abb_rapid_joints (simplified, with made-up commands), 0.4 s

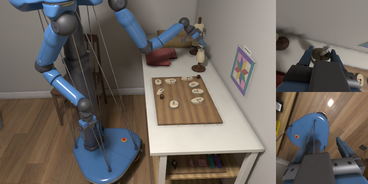R joints 2 -48 108 0 -60 14, 92 -216 692, 0 0 -100, -27 -96 0, 94. L joints 52 23 96 13 -76 -16, 504 669 1021, 59 39 -71, 55 -83 1, 61. Torso joints 712. Base. Camera 835 -899 1683, -40 71 -58, 88 48 -3
T_ROB_R: MoveAbsJ [1.9,-48.0,108.0,0.0,-60.1,13.6], v10, fine, tool0;
T_ROB_R: g_MoveTo 94.0;
T_ROB_L: MoveAbsJ [51.5,22.9,96.4,13.3,-76.3,-15.8], v10, fine, tool0;
T_ROB_L: g_MoveTo 60.7;
Set_torso [712.1];
Set_base [0.0,0.0,0.0];

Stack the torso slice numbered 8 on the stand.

T_ROB_L: MoveAbsJ [51.4,20.8,92.6,13.4,-70.4,-17.3], v100, fine, tool0;
T_ROB_L: g_MoveTo 58.8;
Set_base [0.0,0.1,0.0];
